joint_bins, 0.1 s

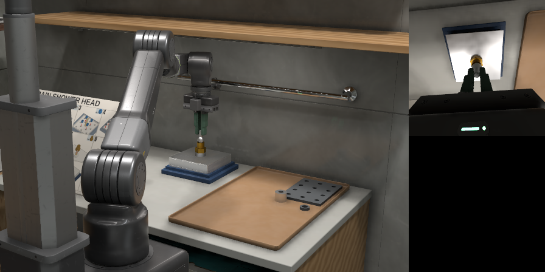R joints -23 64 32 0 84 22, 746 226 141, -1 0 -100, 2 -100 0, 12. Torso joints 476. Base. Camera -892 -849 677, 81 52 -27, 55 -84 1

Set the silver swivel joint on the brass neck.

128 128 129 128 127 128 0 128 128 128 128
